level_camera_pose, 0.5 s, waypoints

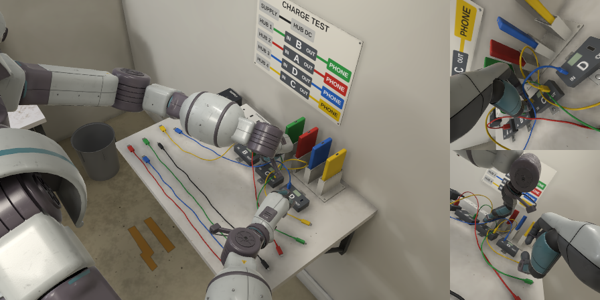R 157 982 679, 36 82 45, 52 -57 64, 10, tips 24 37 134, 26 80 135, 9 54 93. L 137 1017 923, -33 88 33, -79 -7 -61, 0, tips 25 -43 153, 25 -71 155, 9 -54 83. Base. Camera 1882, 0 73 69, 100 0 0
R539746420536582545552443564010t500500500i500500500m500500500 L534754481467588533421493439000t500500500i500500500m500500500 B500500500

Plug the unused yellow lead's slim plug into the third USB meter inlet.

L533755480467589533421493439000t502485496i502515495
